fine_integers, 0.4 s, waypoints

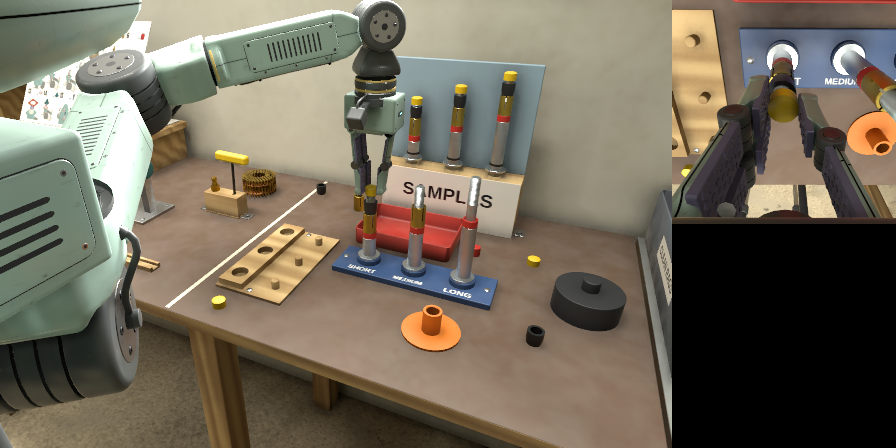R 754 -56 926, 0 0 -100, 1 -100 0, 20. Base. Camera 66 -329 1236, 79 39 -47, 44 -90 -1
75427,-5551,92640,31408,184,-73,1988,0,0,0

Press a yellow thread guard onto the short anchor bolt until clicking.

75346,-5518,90752,31411,196,-78,0,-4,4,0
